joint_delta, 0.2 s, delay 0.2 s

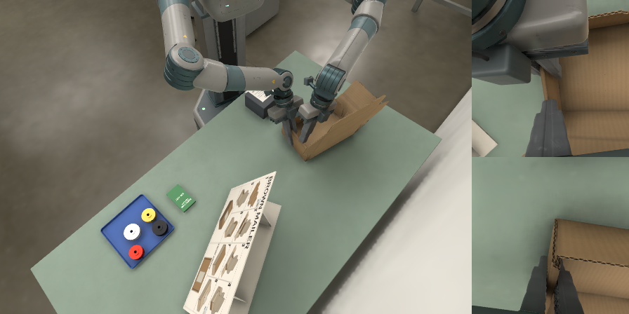R joints 92 22 -117 106 53 -63 95, 668 -74 27, 47 2 -88, -5 100 0, 10. L joints 89 10 -98 72 93 -66 65, 710 -65 91, 9 -25 -96, -5 97 -25, 0. Torso joints 691. Base. Camera 1101 -507 1000, -43 18 -88, 47 88 -5

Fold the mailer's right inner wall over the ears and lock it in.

R500500500500501500500498 L500500500500500501500500 B500500500
